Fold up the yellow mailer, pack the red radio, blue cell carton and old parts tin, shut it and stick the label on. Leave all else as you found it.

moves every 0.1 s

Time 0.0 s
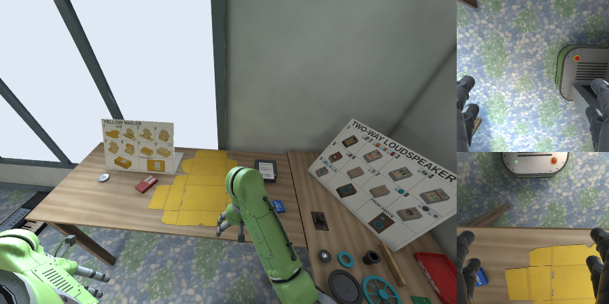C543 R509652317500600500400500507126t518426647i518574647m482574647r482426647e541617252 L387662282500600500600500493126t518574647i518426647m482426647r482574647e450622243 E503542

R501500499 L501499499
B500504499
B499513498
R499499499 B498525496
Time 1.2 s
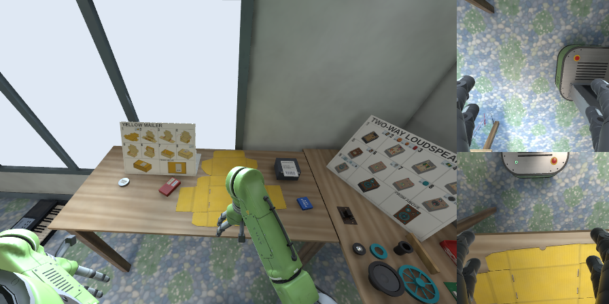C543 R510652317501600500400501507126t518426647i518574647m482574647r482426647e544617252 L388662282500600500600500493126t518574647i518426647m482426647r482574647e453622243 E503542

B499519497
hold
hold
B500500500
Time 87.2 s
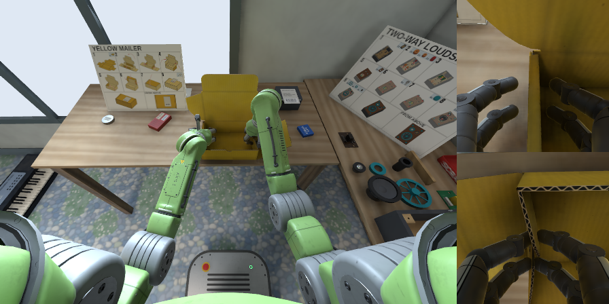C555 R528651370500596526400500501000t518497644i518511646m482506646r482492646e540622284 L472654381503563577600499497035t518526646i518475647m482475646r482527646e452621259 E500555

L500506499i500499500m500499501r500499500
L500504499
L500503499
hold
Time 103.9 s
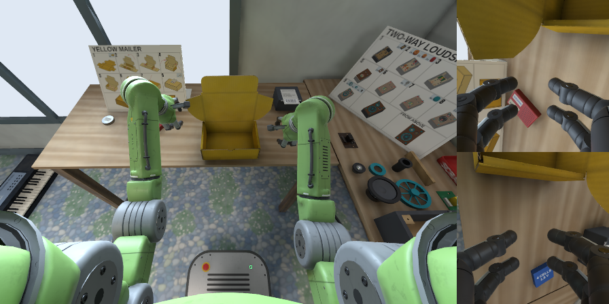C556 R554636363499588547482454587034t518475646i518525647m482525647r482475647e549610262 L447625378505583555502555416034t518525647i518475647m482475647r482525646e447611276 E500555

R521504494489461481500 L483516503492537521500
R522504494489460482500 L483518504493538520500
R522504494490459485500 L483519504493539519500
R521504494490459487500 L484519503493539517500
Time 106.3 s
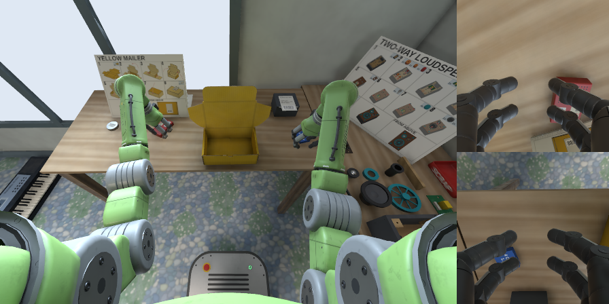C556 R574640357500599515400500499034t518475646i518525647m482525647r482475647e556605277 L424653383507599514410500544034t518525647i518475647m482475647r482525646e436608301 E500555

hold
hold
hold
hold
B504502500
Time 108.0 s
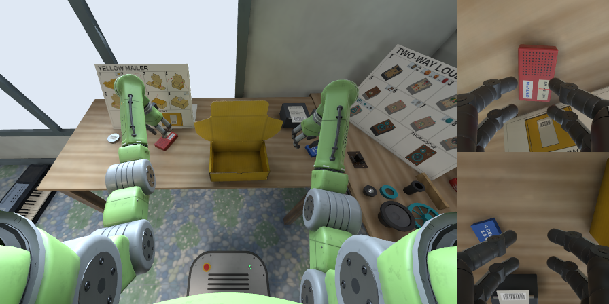C555 R574640357500599515400500499034t518475646i518525647m482525647r482475647e556605279 L424652383507599514410500544034t518525647i518475647m482475647r482525646e435608302 E500555

hold
hold
hold
hold
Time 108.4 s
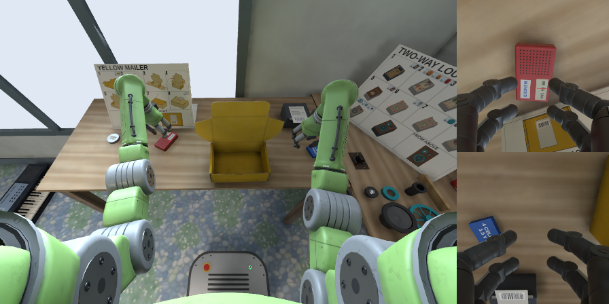C556 R574640357500599515400500499034t518475646i518525647m482525647r482475647e556605277 L424652383507599514410500544034t518525647i518475647m482475647r482525646e436608300 E500555

L501505501500501500500t500502500i500498500m500499500r500501500
L501512504t500508500i500493500m500493500r500507500
L500511503500501500500t500513500i500487500m500487500r500513500
L500507501t500517500i500483500m500483500r500517500
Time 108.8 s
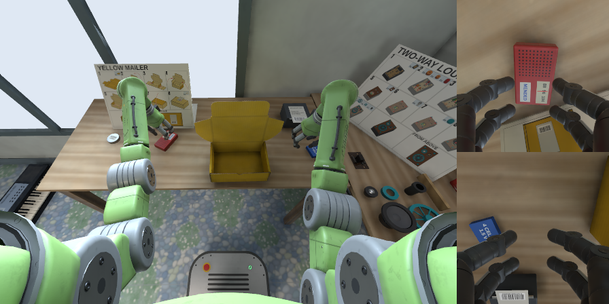C556 R574640357500599515400500499034t518475646i518525647m482525647r482475647e556605277 L424656384507599513411501545042t518529647i518471647m482471647r482529646e436609301 E500555

L500503500501501500500t500518500i500482500m500482500r500518500
Lt500514500i500485500m500485500r500515500
hold
hold
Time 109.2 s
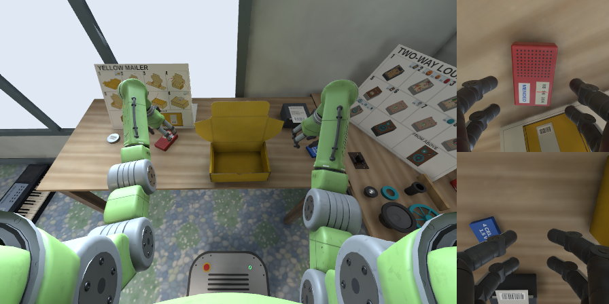C556 R574640357500599515400500499034t518475646i518525647m482525647r482475647e556605277 L424657385508599514411500546083t518550647i518451647m482451647r482549647e436609301 E500555

hold
hold
hold
hold
L501500499
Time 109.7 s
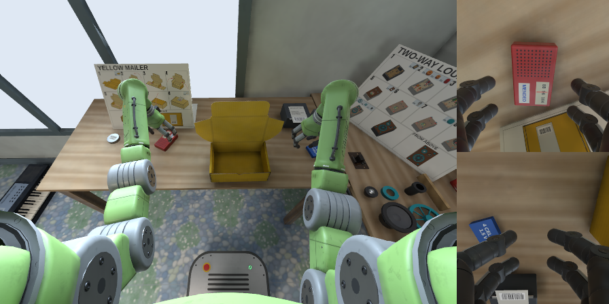C556 R574640357500599515400500499034t518475646i518525647m482525647r482475647e556605277 L424657384508599514411500546085t518551647i518449647m482449647r482551647e436609301 E500555

L501503499
L500508499
L500514500
L501518500
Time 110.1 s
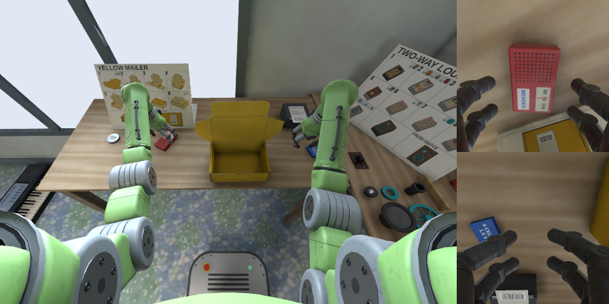C556 R574640357500599515400500499034t518475646i518525647m482525647r482475647e556605277 L424662385508599514411500546085t518551647i518449647m482449647r482551647e436611301 E500555

L501519500
L501517500
L501512500
L501506499
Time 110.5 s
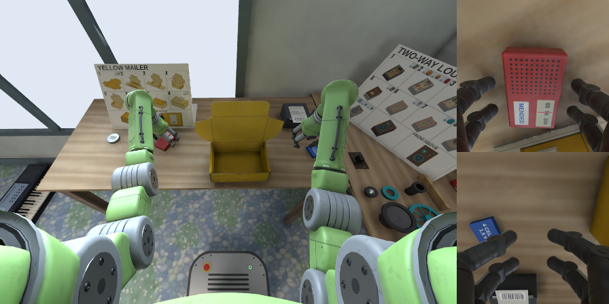C556 R574640357500599515400500499034t518475646i518525647m482525647r482475647e556605277 L425669385508599514411500546085t518551647i518449647m482449647r482551647e436613301 E500555

hold
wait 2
Lt500495500i500502500m500502500r500497500
Lt500493500i500505500m500504500r500495500
Lr500495500
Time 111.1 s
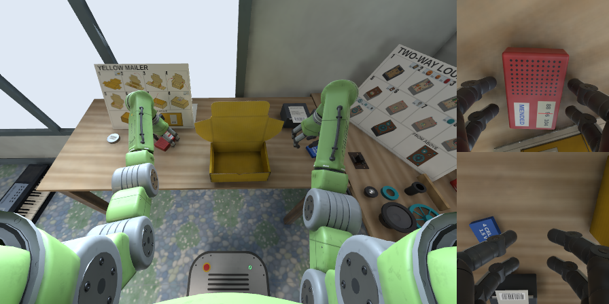C556 R574640357500599515400500499034t518475646i518525647m482525647r482475647e556605277 L425669385508599514411500546078t518546647i518452647m482451647r482548647e436613301 E500555

Lt500498500i500505500m500504500r500495500
Li500505500m500504500r500495500
Li500505500m500504500r500495500
Lt500499500i500505500m500504500r500495500
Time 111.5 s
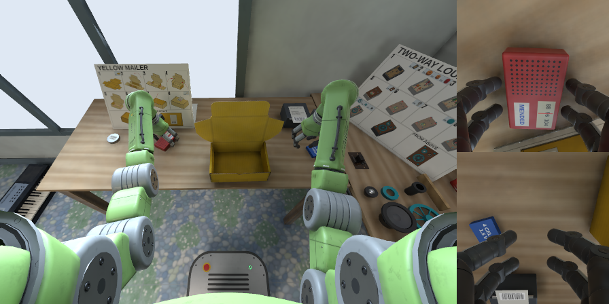C556 R574640357500599515400500499034t518475646i518525647m482525647r482475647e556605277 L425669385508599514411500546071t518545647i518457647m482456647r482542647e436613301 E500555

Lt500497500i500505500m500505500r500495500
Lt500495500i500505500m500505500r500495500
Lt500495500i500505500m500505500r500495500
Lt500495500i500505500m500505500r500495500
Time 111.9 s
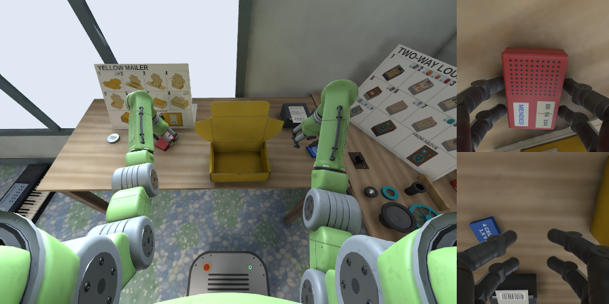C556 R574640357500599515400500499034t518475646i518525647m482525647r482475647e556605277 L425669385508599514411500546062t518540647i518462647m482461647r482538647e436613301 E500555

Lt500495500i500505500m500505500r500499500
Lt500495500i500500499m500505500r500501500
Lt500493499i500510499m500510499r500490499
Lt500479495i500531492m500530492r500468492
Lt500466488i500548480m500547480r500451480
Lt500463486i500552476m500551476r500448476
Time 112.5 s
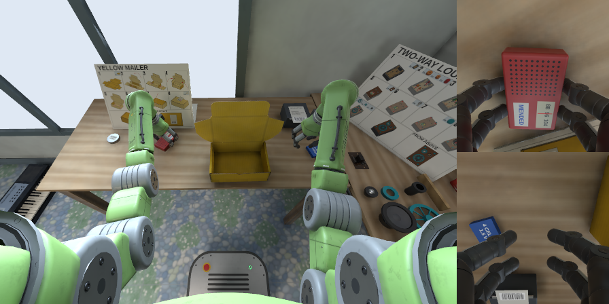C556 R574640357500599515400500499034t518475646i518525647m482525647r482475647e556605277 L425669385508599514411500546055t518536646i518465646m482464647r482535646e436613301 E500555

L500499499i500551476
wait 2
L500489498
L500478496
L504471491500499500500
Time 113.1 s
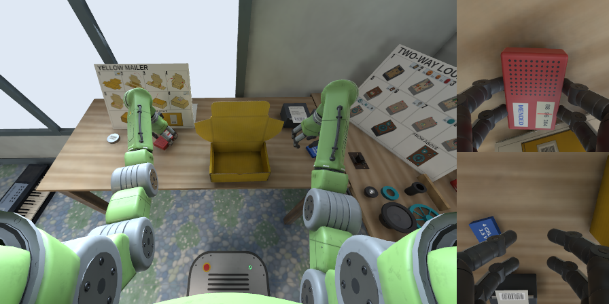C556 R574640357500599515400500499034t518475646i518525647m482525647r482475647e556605277 L425665384507599514411500546055t518535646i518464646m482464646r482535646e436612300 E500555

L510468484500497500500
L520471473500495500500
L529478463499494500500
L535482457499493500500
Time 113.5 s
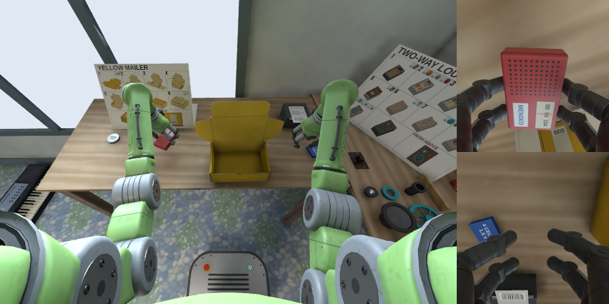C556 R574640357500599515400500499034t518475646i518525647m482525647r482475647e556605277 L433653374506599515408499540055t518535646i518464646m482464646r482535646e441613291 E500555

L537484455499492500500
L537484454498491500500
L537485454498492499500
L537485456498492499500
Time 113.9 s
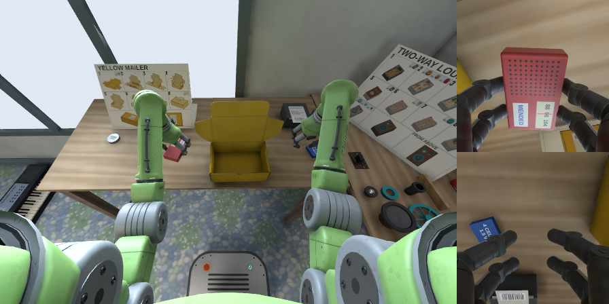C556 R574640357500599515400500499034t518475646i518525647m482525647r482475647e556605277 L448646354503599516404499528055t518535646i518464646m482464646r482535646e448614273 E500555

L538486460498492499500e510497470
Re500500501 L543489472499492499500e510502485
L547493487499492499500e512499498
L552497502499492499500e515493510
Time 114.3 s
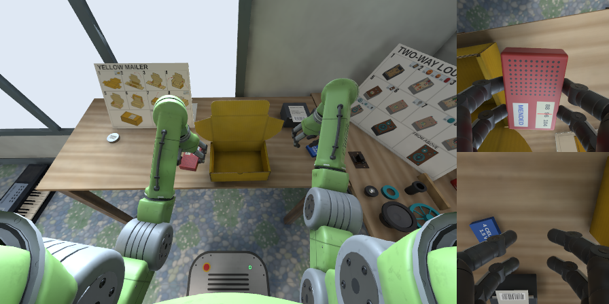C556 R574639357500599515400500499034t518475646i518525647m482525647r482475647e556604278 L467641342502599516401499516055t518535646i518464646m482464646r482535646e452613264 E500555

L556500511499491499500e519491520
L557500514499491499500e523492524
L554499514500492499500e524491525
L545499512501494499500e521492520
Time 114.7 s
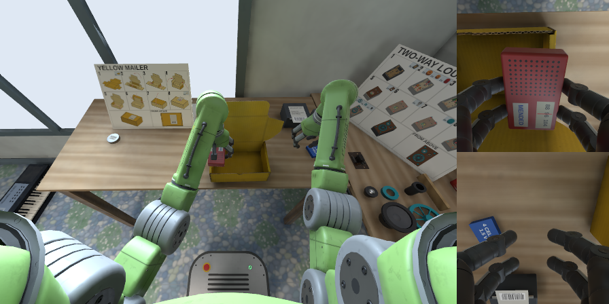C556 R574640357500599515400500499034t518475646i518525647m482525647r482475647e556605277 L491642347500599515400499502055t518535646i518464646m482464646r482535646e462610273 E500555

L534499508501496499500e516494515
L518498503501498499500e509497508
L505498500e502499503
hold
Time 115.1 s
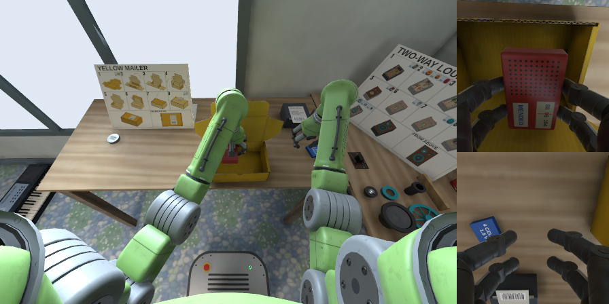C556 R574641357500599515400500499034t518475646i518525647m482525647r482475647e556605277 L500642350499599515400499499055t518535646i518464646m482464646r482535646e466608277 E500555

hold
hold
hold
L499500499
L498500499
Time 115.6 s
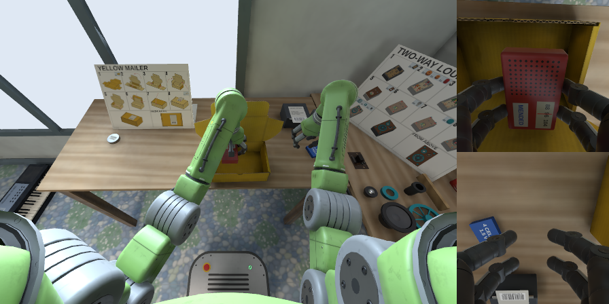C556 R574641357500599515400500499034t518475646i518525647m482525647r482475647e556605277 L500642350500599516400500499055t518535646i518464646m482464646r482535646e466608277 E500555

hold
hold
hold
L499511499
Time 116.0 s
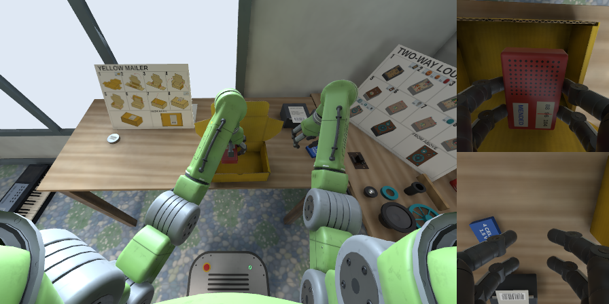C556 R574641357500599515400500499034t518475646i518525647m482525647r482475647e556605277 L500643350500599516400500499055t518535646i518464646m482464646r482535646e466609277 E500555

L499524499
L499536499
L499542499
L499540499
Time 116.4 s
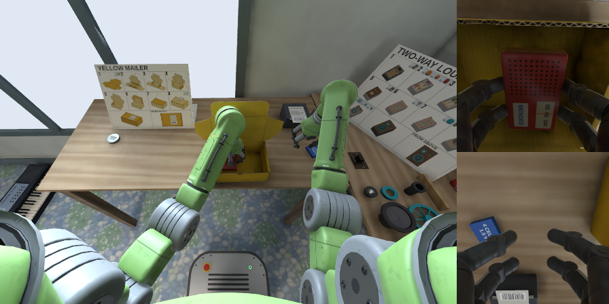C556 R574641357500599515400500499034t518475646i518525647m482525647r482475647e556605277 L500659350499599515400500499055t518535646i518464646m482464646r482535646e465616275 E500555

L500534499
L500524498
L500514498
L499505499
